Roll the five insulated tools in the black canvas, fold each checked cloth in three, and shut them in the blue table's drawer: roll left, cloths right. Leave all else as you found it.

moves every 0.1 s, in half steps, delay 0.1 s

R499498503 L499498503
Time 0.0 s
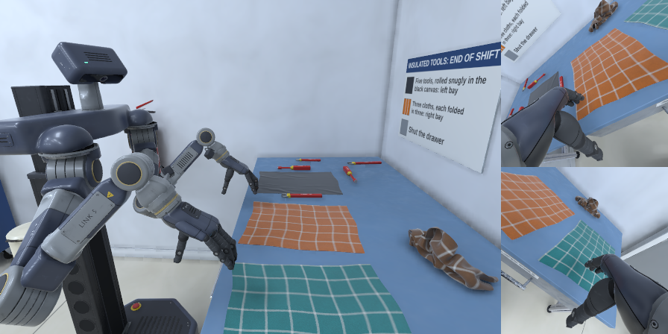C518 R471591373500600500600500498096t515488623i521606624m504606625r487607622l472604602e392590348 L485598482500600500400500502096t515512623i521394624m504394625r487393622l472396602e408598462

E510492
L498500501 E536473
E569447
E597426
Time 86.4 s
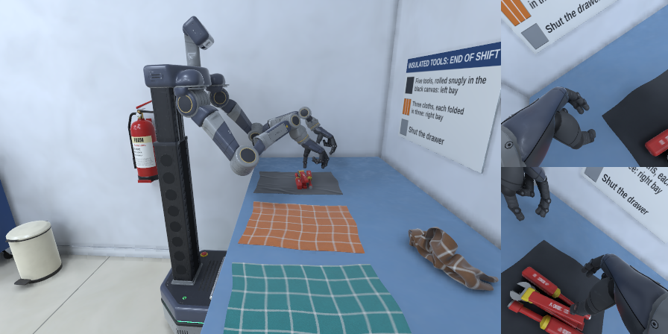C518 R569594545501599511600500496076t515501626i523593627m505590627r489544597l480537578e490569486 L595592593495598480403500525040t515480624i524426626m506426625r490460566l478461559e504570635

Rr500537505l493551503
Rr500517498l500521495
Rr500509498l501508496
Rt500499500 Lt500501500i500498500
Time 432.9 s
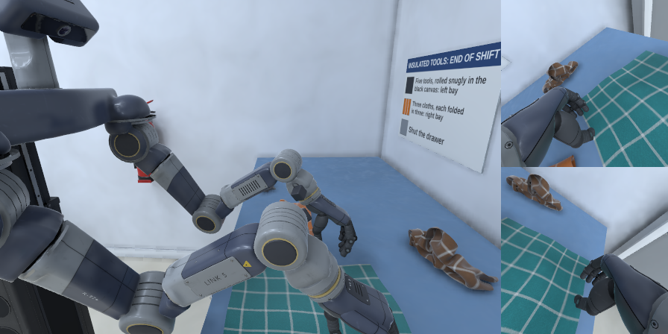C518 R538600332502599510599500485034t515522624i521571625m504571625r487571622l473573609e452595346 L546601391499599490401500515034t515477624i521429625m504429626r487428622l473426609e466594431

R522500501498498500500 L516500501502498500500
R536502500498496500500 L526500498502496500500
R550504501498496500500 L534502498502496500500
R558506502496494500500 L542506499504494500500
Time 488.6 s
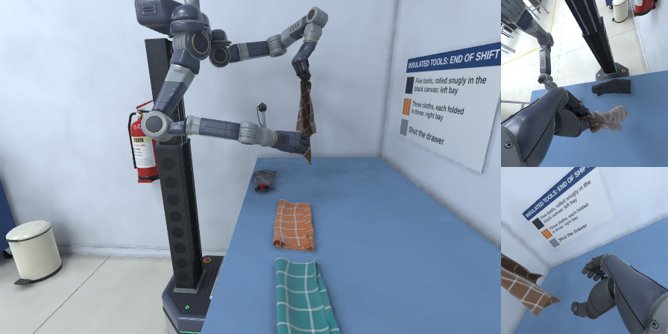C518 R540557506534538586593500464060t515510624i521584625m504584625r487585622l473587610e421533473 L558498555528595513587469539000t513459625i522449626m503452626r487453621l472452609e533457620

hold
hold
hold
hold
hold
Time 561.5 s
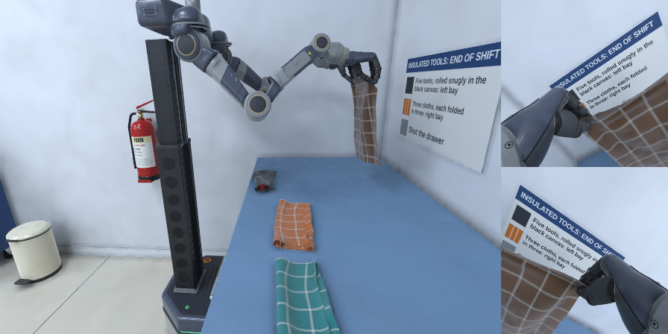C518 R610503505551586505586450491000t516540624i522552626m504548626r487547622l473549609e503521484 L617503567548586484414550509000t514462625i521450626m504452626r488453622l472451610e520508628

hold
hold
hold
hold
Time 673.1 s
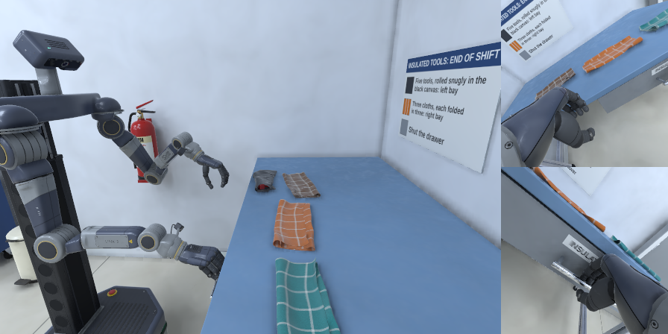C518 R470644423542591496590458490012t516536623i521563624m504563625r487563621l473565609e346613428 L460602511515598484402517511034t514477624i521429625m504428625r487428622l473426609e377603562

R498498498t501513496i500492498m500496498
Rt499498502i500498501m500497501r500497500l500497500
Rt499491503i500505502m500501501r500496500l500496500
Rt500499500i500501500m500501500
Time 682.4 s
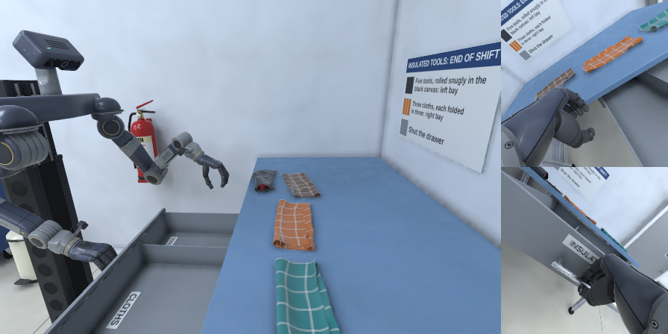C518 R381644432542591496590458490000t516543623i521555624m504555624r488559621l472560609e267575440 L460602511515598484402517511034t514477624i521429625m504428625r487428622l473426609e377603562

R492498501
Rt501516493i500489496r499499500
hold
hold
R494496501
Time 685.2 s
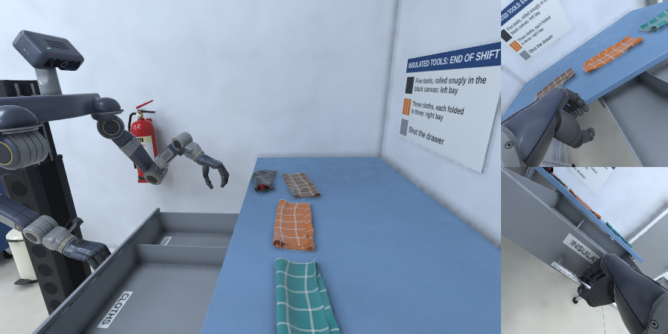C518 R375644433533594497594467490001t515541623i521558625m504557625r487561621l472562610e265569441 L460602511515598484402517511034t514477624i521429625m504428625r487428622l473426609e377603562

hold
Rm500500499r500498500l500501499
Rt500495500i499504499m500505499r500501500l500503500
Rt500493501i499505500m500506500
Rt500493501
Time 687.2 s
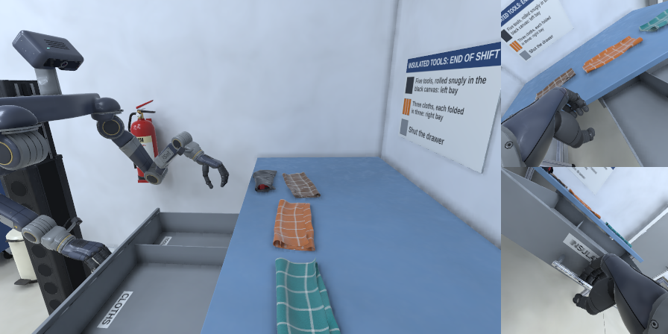C518 R374644433533594497594467490029t515525624i521569625m504569625r487570622l473571610e264569441 L460601511515598484402517511034t514477624i521429625m504428625r487428622l473426609e377603562

R500456500m500503500e501458508 L500456500e502458500
R498448500e499454510 L498446500e508454501
R500452500e499456510 L498452500e506456501
R498462500500500502500m501500500e501462506 L498460498e500460500
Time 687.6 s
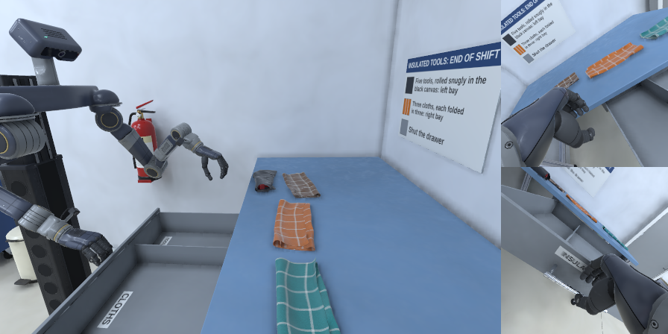C518 R374633433533594497594467490030t515525624i521569625m504571625r487570622l473571610e264560443 L460591511515598484402517511034t514477624i521429625m504428625r487428622l473426609e378595562

R498462500m500498500e500462498 L498462498e498460500
R498460500e499460492 L498460498e498460500
R498460500e499460492 L498458500e498460500
R498462500e500460496 L498460500e498460498
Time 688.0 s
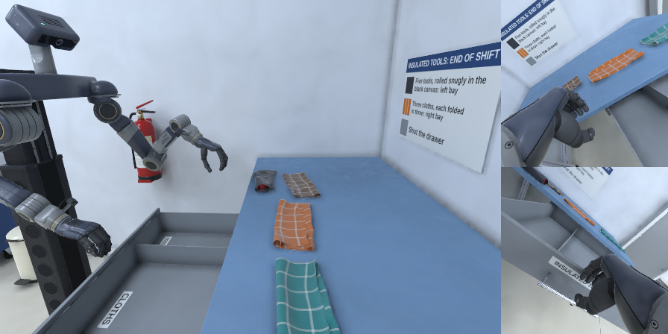C518 R374625433532595497594467490030t515525624i521569625m504570625r487570622l473571610e264551443 L460583511515598484402517511034t514477624i521429625m504428625r487428622l473426609e378585562

R498468500e502464498 L498468500e492464499
R498482500e502478498 L498482500e492476499
Re502494498
hold
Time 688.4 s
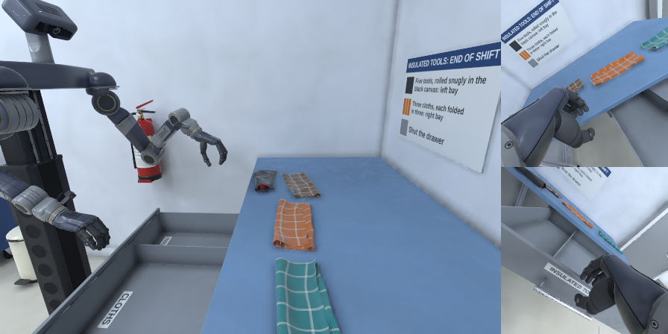C518 R374619433532595497594467490030t515525624i521569625m504569625r487570622l473571610e264544442 L460577511515598484402517511034t514477624i521429625m504428625r487428622l473426609e377578562

hold
hold
R500498498t500499501i500501500m500501500r500501500l500501500 Lt501501500i500499500
R506496497500500502500 Lr500499500l500499500
R512492499500500504500t500498500i500502500m500502500r500502500l500502500e507512509 Lt500502500i500499500m500499500
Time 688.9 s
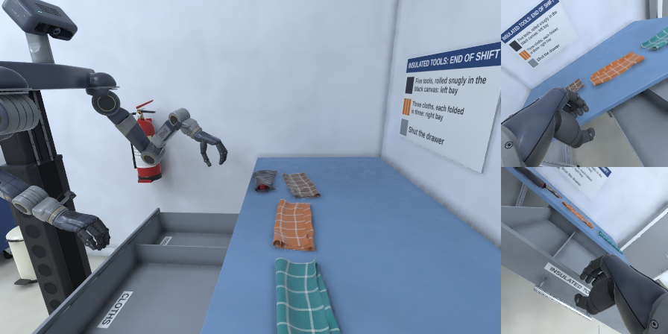C518 R374619433532595497594468490030t515524624i521569625m504570625r487570622l473572610e264544442 L460577511515598484402517511034t515478624i521428625m504428625r487428622l473426609e377578562

R522488500503500508500e513524513 L496500498498500500500r500499500l500499500
R536484498505500510500t500496500i500503500m500503500r500504500l500504500e524542518 Lt500503500i500498500m500497500r500498500l500497500
R548476499507498509500i500503500e536558520 L494502497498500498500t500502500i500498500r500498500
R556470498507498507500t500496500i500504500m500504500r501504500l500504500 L491504495496500498500t500504500i500496500m500496500r500496500l500496500
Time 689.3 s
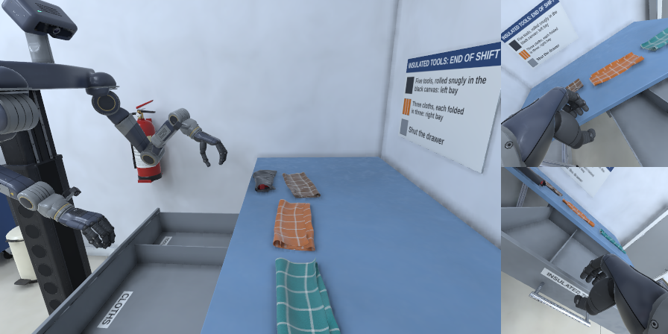C518 R379617433527596499596473490035t515522624i521572625m504572625r487572622l473574610e268550445 L459577511515597484402517511038t515480624i521427625m504427625r487426622l473424609e377578562

R564464499507498505500t500497500i500503500l499503500 L489506495496500500500
R568462499506498503500t500497500i500503500m500503500r500503500l499503500 L487506493496500500500t500503500i500497500m500497500r500496500l500497500
R570460498508498501500t500496500i500504500m500504500r500504500l500504500 L485510492t500503500i500497500m500497500l500498500
R572460500508498501500 L485510492498500500500t500503500i500497500m500497500r500497500l500497500
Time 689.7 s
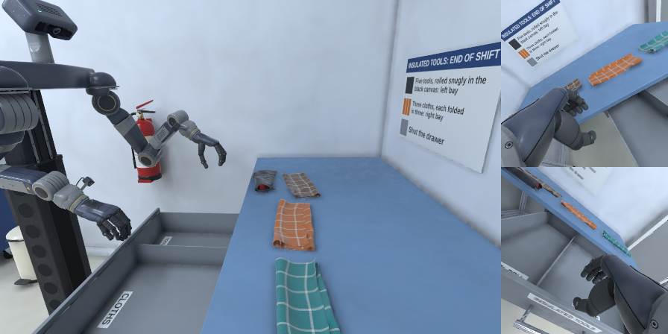C518 R393610433523597504597478490043t515518624i521576625m504576625r488577622l472579610e280566448 L458579510515597481402517510046t515483624i521423625m504423625r487422622l472420609e374580561

R575458504508498503500t501495500i500504500m500504500r500504500l500504500 L483510492496502500500t500504500i500496500m500497500r500497500l500497500
R575460508508498503500 L481512490m500497500r500497500l500497500
R578462516508498501500t500495500i500505500m500505500r500505500l500504500 L479514490496500500500t500504500i500496500m500496500r500496500l500496500
R581462521510498501500t500497500i500503500m500503500r500503500 L479516490496500500500
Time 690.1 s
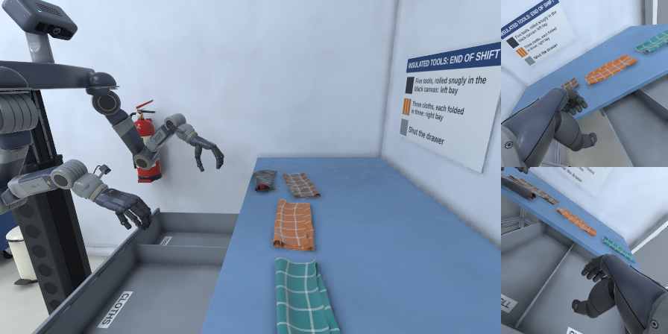C518 R410601434521597511598480490053t515513624i521581625m504581625r488581622l472584610e302582443 L454582508515597478402518511054t515487624i521419625m504419625r487418622l472416609e369583559

R582460529510498501500t500495500i500505500m500505500r500505500 L477516488t500505500i500495500m500496500r500495500l501498500
R582462533508498499500t500497500i500503500r500503500l500503500 L476516486498500500500i500497500m500497500r500497500l500497500
R574466532508500499500t500496500i500504500m500504500r500504500l500504499 L477516488496500500500t501504500i500496500m500496500r500496500l500496499
R562470530508500499500t500497500i500503500m500503500r500503500l500504499 L479514490t501503500i500497500m500496500r500497500
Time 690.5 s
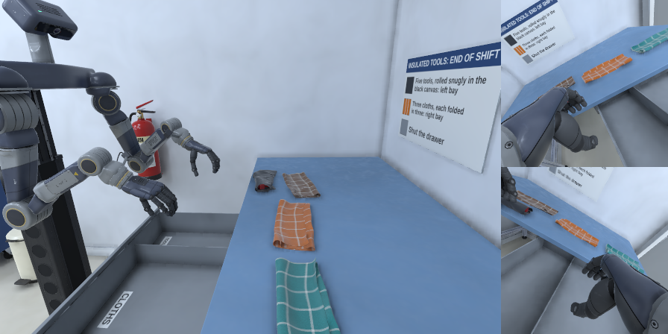C518 R429593440520597517598482490063t515508624i521586625m504586625r488587622l473588609e327589434 L450585505515596476402518510063t514492624i521414625m504414625r487413622l473412609e362586555

R545478521506498499500t500497500 L483510494
R530486515 L487506495498500500500m500499500l500499500
R515492508502500500500 Lt500501500
hold
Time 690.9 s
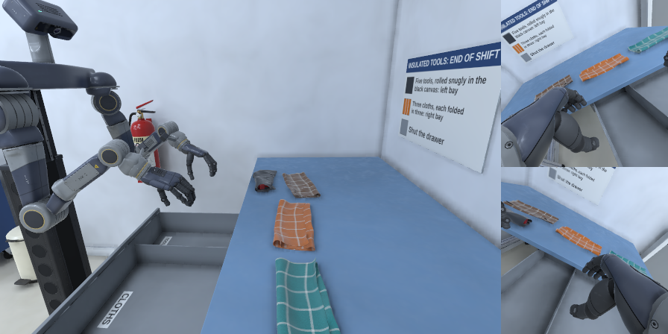C518 R440589445519596522598483490069t515505625i521589625m504589625r488589622l473592608e341589431 L446588503515596474402518510069t515495624i521411625m504411625r487411622l472409608e357587552

hold
hold
B501502500
B504508500
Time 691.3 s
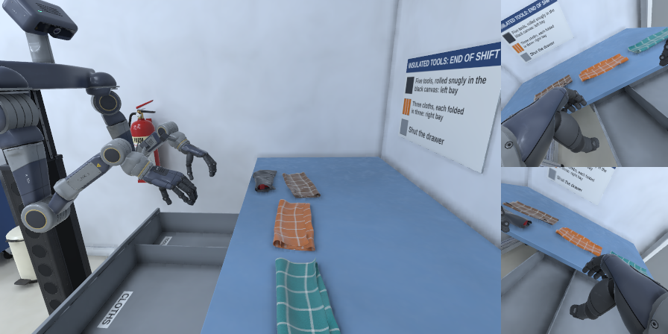C518 R440588446519596522598483490070t515504625i521589625m504589625r488589622l473592608e342589430 L446588503514595474402518510070t515496624i521411625m504411625r487411622l472409608e357587552

B509517500
B514525500
B519533501
B522541501
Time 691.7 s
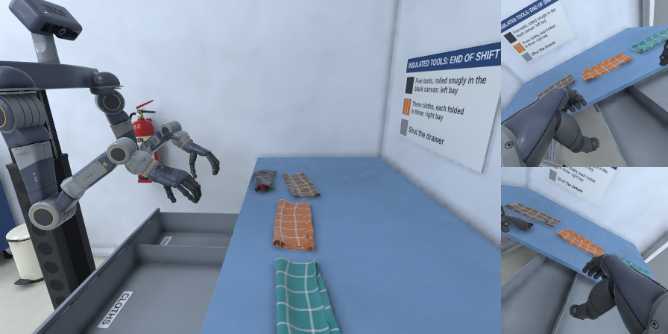C518 R444588451519596522598483490070t515504625i521589625m504589625r488589622l473592608e346589437 L450588509515596474402518510070t515496624i521411625m504411625r487411622l473409608e361587558

B525547500
B528551500
B530555501
L498500500 B532558501
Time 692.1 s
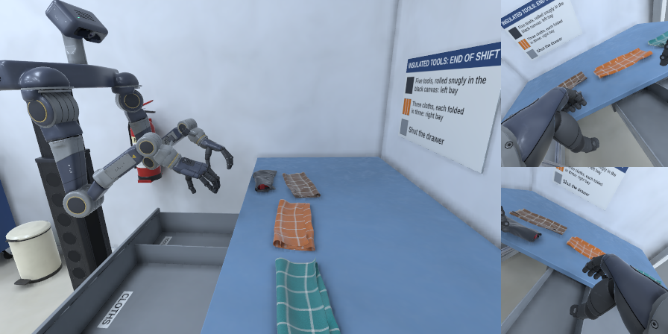C518 R458588471519596522598483490070t515504625i521589625m504589625r488589622l473592608e359589455 L464588528515596474402518510070t515496624i521411625m504411625r487411622l473409608e374587577

B532559501
B532559501
B531557500
B530554500
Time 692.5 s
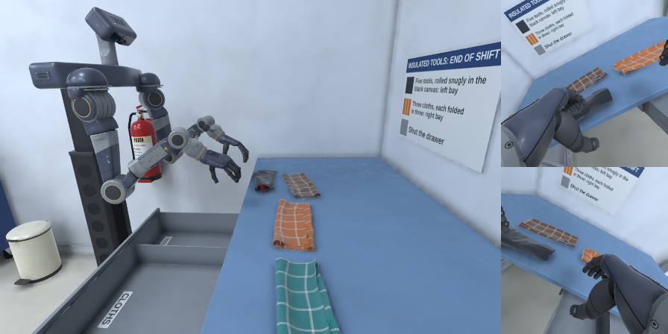C518 R475588495519596522598483490070t515504625i521589625m504589625r488589622l473592608e376589480 L481588553514596474402517509070t515496624i521411625m504411625r487411622l472409608e391587601

B528550501
B525545501
B521539500
B517531500
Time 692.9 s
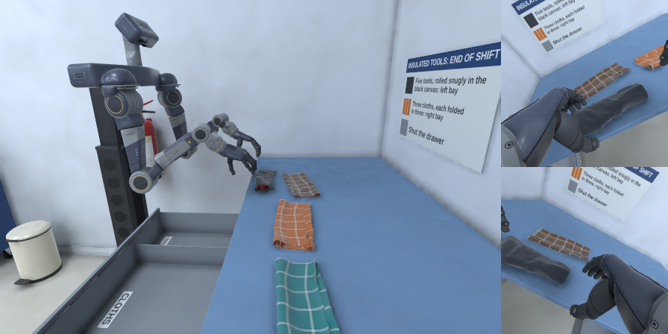C518 R490588517519596522598483490070t515504625i521589625m504589625r488589622l473592608e391589501 L495588574514595474402517509070t515496624i521411625m504411625r487411622l472409608e405587622

B513523500
B508515500
hold
hold
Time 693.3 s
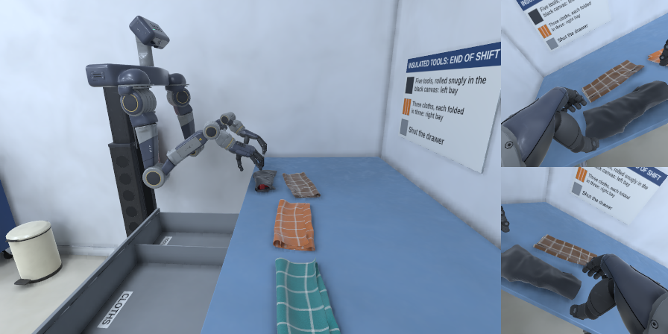C518 R497588527519596522598483490070t515504625i521589625m504589625r488589622l473592608e397589511 L502588585514595474402517509070t515496624i521411625m504411625r487411622l472409608e412587633

hold
hold
hold
hold
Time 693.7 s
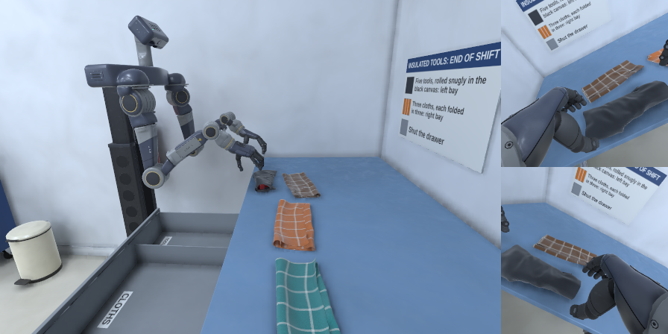C518 R496588526519596522598483490070t515504625i521589625m504589625r488589622l473592608e398589511 L502588584515596474402518509070t515496624i521411625m504411625r487411622l473409608e412587633

hold
hold
hold
R504502504t500499500i500501500m500501500r500501500 L503502492
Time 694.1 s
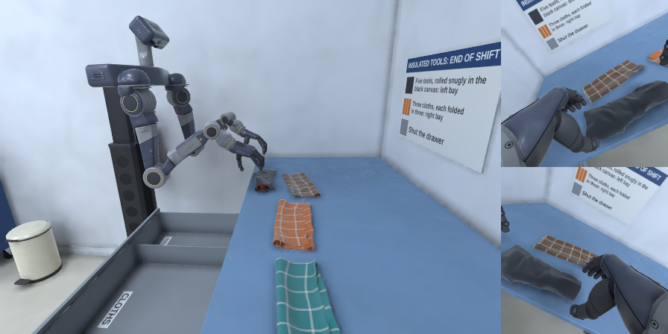C518 R496588527519596522598483490070t515504625i521589625m504589625r488589622l473592608e398589511 L502588584515595474402517509070t515496624i521411625m504411625r487411622l472409608e412587633

R511504509t500498500i500503500m500503500r500503500l500502499 L508504483t500501500i500499500m500499500r500499500l500499500
R517508512500500502500t500498500 L515508472500500502500
R524512516502500502500t500496500i500504500m500504500r500504500l500504498 L518512464t500502500i500498500m500498500r500498500
R528518519502500502500 L522518458498502502500t500501500m500499500l500498499
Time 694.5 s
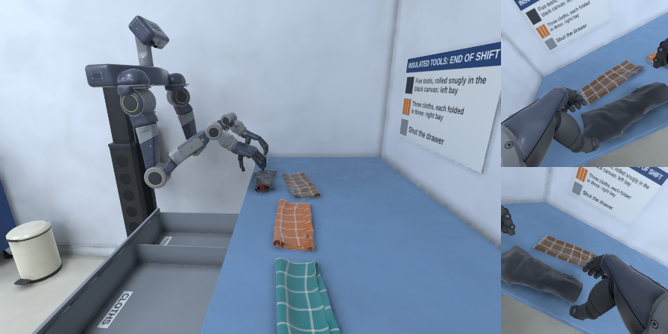C518 R499589528518596522598483490073t515503625i521591625m504591625r487592622l473591608e400589511 L504589581514596474402517509071t515496624i521410625m504410625r487410622l473409608e416587634

R528522519502500504500t500496500i500504500m500504500r500504500l499506498 L524522455498502504500t500502500m500499500r500498500
R528522517t500497500 L524522459498500504500t500501500m500499500
R524524514502500502500t500496500i500504500m500504500r500504500l499506498 L523524468t500501500i500499500l499496499
R519524508502500502500 L520526480498500502500t500501500m500499500
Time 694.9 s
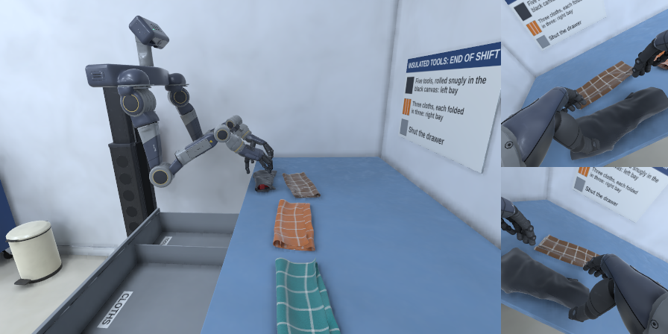C518 R506594532516596524599486490083t515498625i521596625m504596626r487596622l473595607e405588510 L510594571511596474401514510074t515498624i521409626m504409625r487408622l473410609e425584634

R513526505500500502500 L517526488
R510528501500500502500 L514526495500500502500
R508528499 L512528499500500502500
R506526499500502502500 L510526499
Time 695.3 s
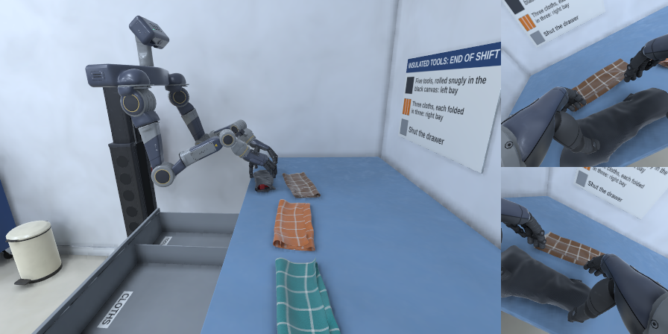C518 R509600534514596525599488490088t515495625i521599625m504598626r487599622l472599605e406588510 L514600568509596473401512510076t515499624i521408626m504408625r487408622l472406607e428583633

R504524500 L508524499500500500500
R502518500 L504518500
R498512498 L500510500500500500500
L498506500
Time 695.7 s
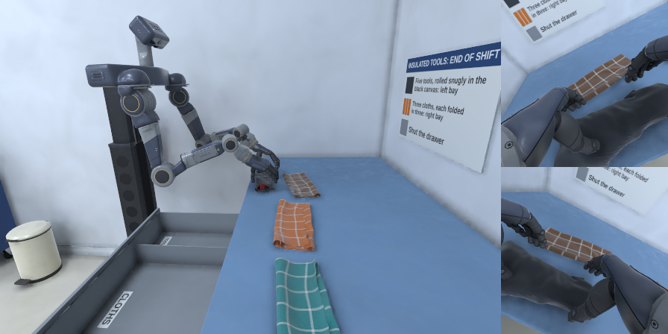C518 R511606534513596525599489489088t515495625i521599625m504598626r487599622l472599605e406588510 L516606568508596473401511510076t515499624i521408626m504408625r487408622l472406607e428583633

R498500500
hold
hold
hold
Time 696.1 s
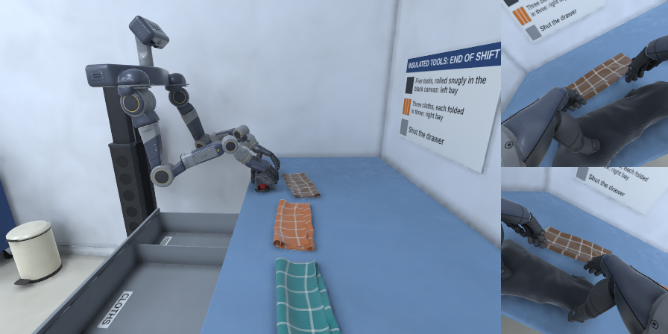C518 R511607534513596525599489489088t515495625i521599625m504598626r487599622l472599605e405588510 L516607568508596473401511510076t515499624i521408626m504408625r487408622l472406607e428583633

L498498500
hold
hold
hold
hold
Lt499500500
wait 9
Lt501500500
hold
hold
hold
hold
hold
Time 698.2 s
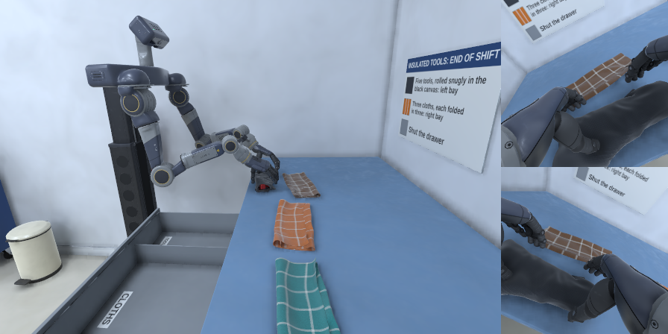C518 R511606534513596525599489489088t515495625i521599625m504598626r487599622l472599605e405588510 L516606568508596473401511510076t515499624i521408626m504408625r487408622l472406607e428583633

hold
Lt499500500
hold
hold
hold
Lt500501500
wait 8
Lt500500499
hold
hold
Lt500500501
R498500500 L498500500t500500501
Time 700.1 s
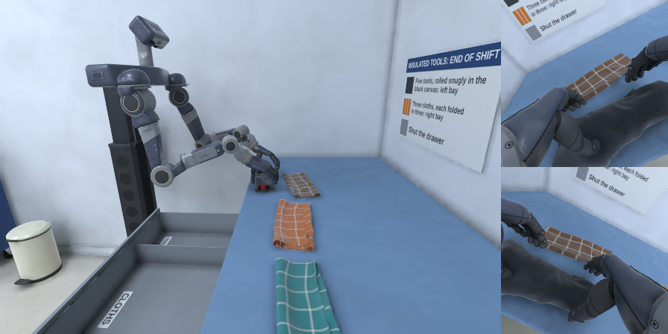C518 R511606534513596525599489489088t515495625i521599625m504598626r487599622l472599605e405588510 L516606568508596473401511510076t515499624i521408626m504408625r487408622l472406607e428583633

R498502500500500502500 L498502500
R498508500 L498506500500500502500
R498510500500500502500 L498510500
R498514500t500503501i500498501r500499500 L498516500500500502500t500498500i499501500m500501500r500506500l500505502
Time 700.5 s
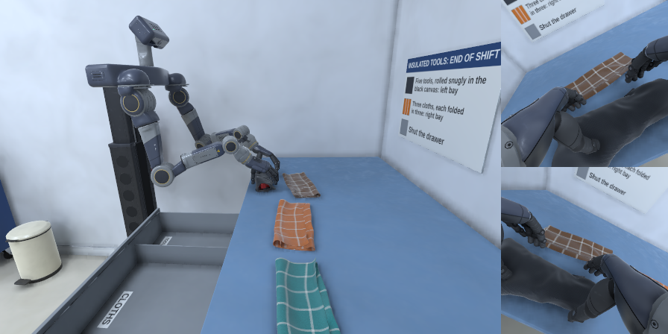C518 R510608534512596525599490489088t515495625i521599625m504598626r487599622l472599605e406588510 L516607568507596473401510510076t515499625i521408626m504408625r487408622l472406607e428583633

R500518500500500502500t500508501i499496501m500498500 L496522500500500504500t500493500i499503500m500502500e505498506
R500518500500500504500t500502500i500499500m501500500 L496522500500500504500t500498500i500501500m500501500r500504500l500503501e505498506
R500516500500500504500t500504501i500498500m500499500 L498520500t499501500i500499500r500496500l500497499
R498512500t500497500i500502500r500496500l500497501 L498518498500500502500t499503500m500499500
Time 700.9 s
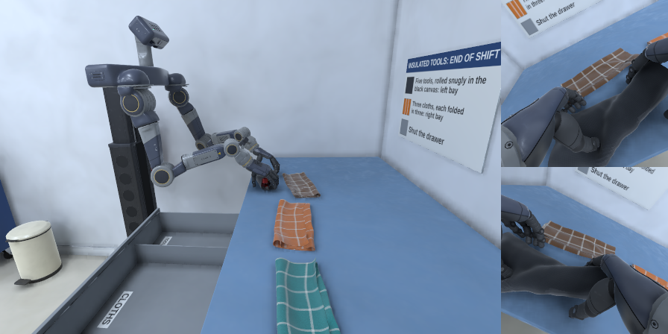C518 R511612534510596525599493489082t515500625i521596626m504598626r487598622l472599605e406588510 L516610568505596473401507510071t516496624i521410626m504409625r487413622l472411609e428583634

R498510500500500502500t500496499i500501499r500500499l500499500 L496520498t498503500
Ri500501499r500501500
R500502498t500498499
Rl500501500 L496514498t497500500
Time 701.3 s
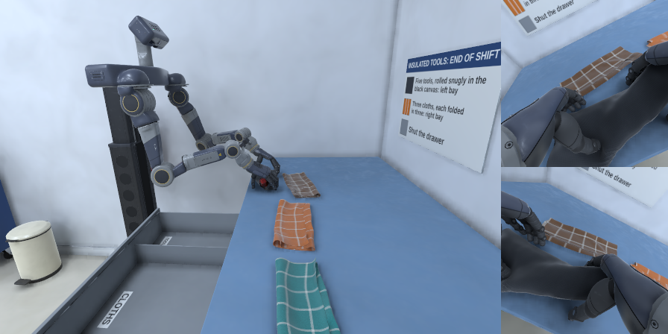C518 R510613534509596525599494489086t515497625i521597625m504597625r487598621l472597605e406588510 L516612568503596473401506510076t516499624i521409626m504408625r487409622l472407608e429582634

hold
Lt497497500
hold
Lt497496500
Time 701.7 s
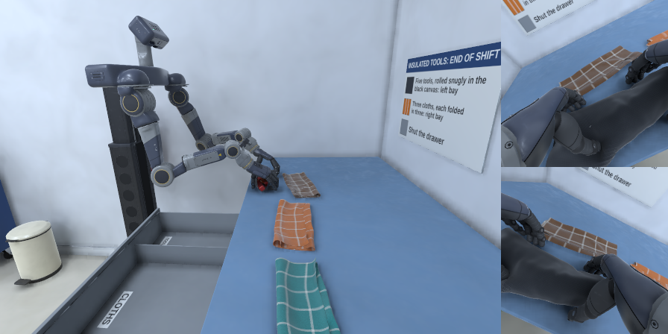C518 R510613533509596525599494489086t515496624i521597625m504597625r487598622l472598605e406588510 L516612568503596473401506510077t516501624i521409626m504408625r487408622l472407608e429583634

hold
Lt497495501
L498508500
L498506500t497495501
L498504500t497495501
L498502500
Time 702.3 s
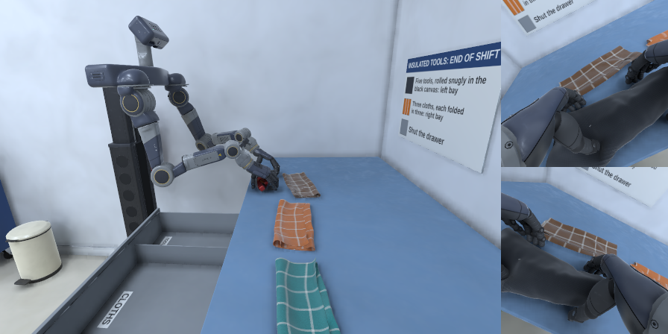C518 R510613533509596525599494489086t515496624i521597625m504597625r487598622l472598605e406588510 L516612568503596473401506510076t515499624i521409626m504408625r487408622l472407608e429583634

L498500500t498495500
L498498500t499498500
L498496500t500496500i500502500m500502500r500506500l500505501
L498494500t501496500i500503500
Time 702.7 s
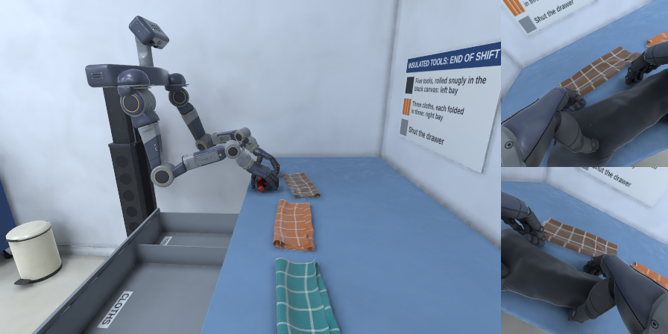C518 R511613533509596525599494489086t515496624i521597625m504597625r487598622l472598605e406588510 L516611568503596474401506510074t514497625i521409626m504409625r487409622l472407608e429583633

L498492500t501498500i500501500m500501500r500502500l500501500
Rt500501500 L498490500t501501500i500498500m500499500r500496500l500496499
L498490500500500500500t501503500m500498500r500494500l501498500
L498492500t500503500i500498500m500498500l501499500
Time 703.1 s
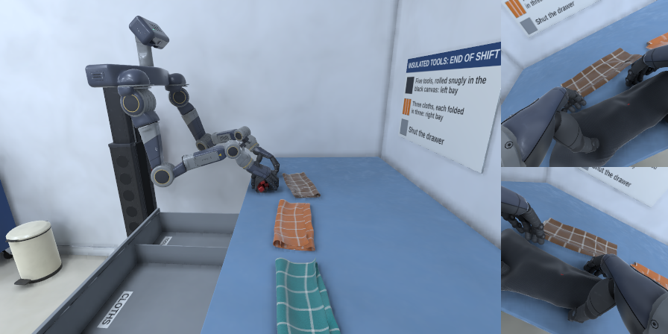C518 R511613533509596525599494489086t515496624i521597625m504597625r487598622l472598605e406588510 L516609568503596474401506510072t515496624i521409626m504409625r487410622l472408608e429583634

L498492498l500498499
hold
L498494500
Ll499497499
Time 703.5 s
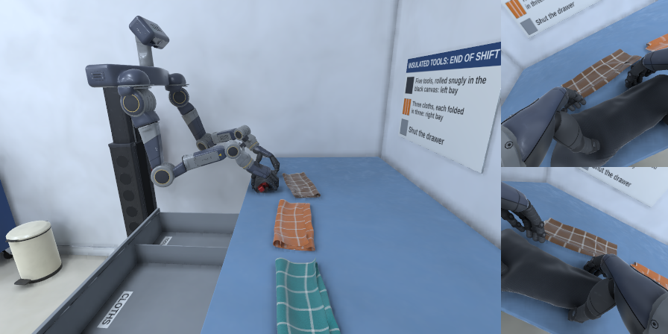C518 R511613533509596525599494489086t515496624i521597625m504597625r487598622l472598605e406588510 L515608568503596474401506510076t515499624i521408626m504408625r487407622l473409608e429582634

hold
hold
hold
Rt499500500
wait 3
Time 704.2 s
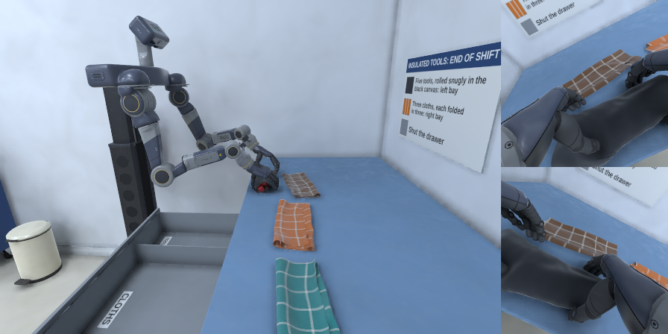C518 R511613533509596525599494489086t515496624i521597625m504597625r487598622l472598605e406588510 L515608568503596474401506510076t515499624i521408626m504408625r487407622l472406607e430582634

hold
L496498500t500501500i500499500m500499500r500499500l500499500
L496496500t500502500i500497500m500497500r500497500l500498499
L494494501t500502500
L494494501t500504500i500496500m500496500r500496500l500497499
L492494501
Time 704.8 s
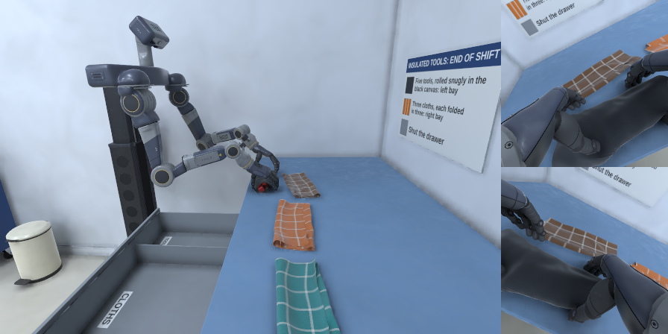C518 R511613533509596525599494489086t515496624i521597625m504597625r487598622l472598605e406588510 L515607568503596473401506510081t515501624i521405626m504405625r487405622l472404607e429582634

L492492501t500504500i500496500m500496500r500496500l500497499
L490494501500500502500m500497500l500498499
Rt500500501 L490498501t500504500i500496500m500496500r500496500l500496498
L490500501m500497500
